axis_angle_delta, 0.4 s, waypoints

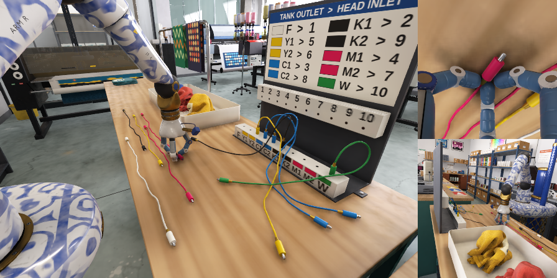R 470 273 819, 1 1 -100, -99 -12 -1, 9, tips 0 -18 133, 15 9 132, -2 2 133. Base. Camera 289 -339 1190, 41 80 -44, 88 -47 -3

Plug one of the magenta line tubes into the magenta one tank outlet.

position: 0.0 0.0 -0.1; gripper: 0.0; thumb: 0.0 0.8 -0.4; index: -0.8 -0.5 -0.5; middle: 0.7 -0.4 -0.7
base: 0.0 0.0 0.0
